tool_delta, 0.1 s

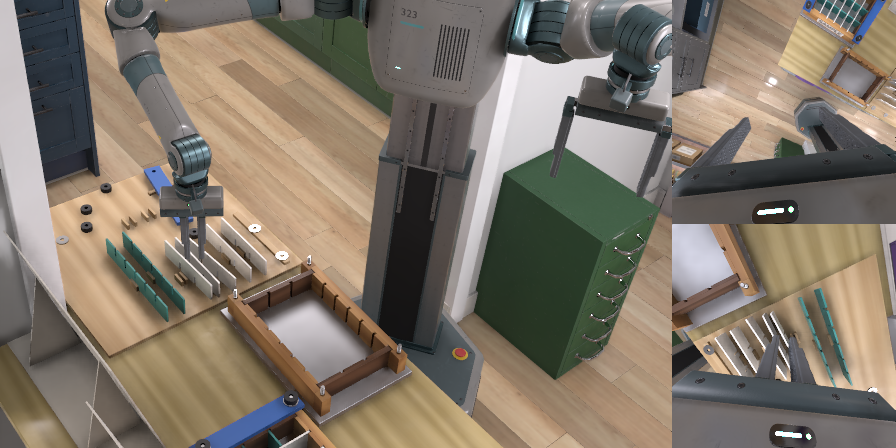R -211 1342 1462, 1 100 1, -100 1 -10, 18. L 487 866 1171, 0 100 0, -96 0 28, 128. Base. Camera 2320, 5 65 76, 100 -7 0

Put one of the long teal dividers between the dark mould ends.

R480566511499500453500 L500500500500500500500 B500500500
